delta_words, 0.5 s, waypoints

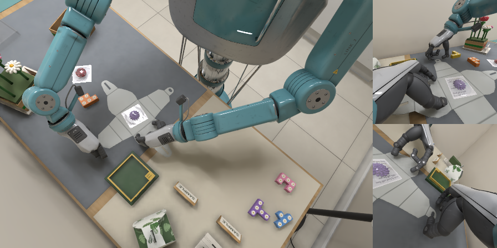R -230 696 149, 1 100 -1, 67 -2 -74, 23, tips 17 20 107, 17 74 108, 6 43 74. L -74 684 206, -44 76 47, 74 0 68, 34, tips 15 -13 124, 15 -81 125, 6 -43 74. Base. Camera 705, 8 94 32, 100 -9 0

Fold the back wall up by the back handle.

R down 4 tipaway 0t500500500i500500500m500500499 L right 4 down 4 near 4 tipaway 0 open 3t500502500i500498500m500500500 B500500500
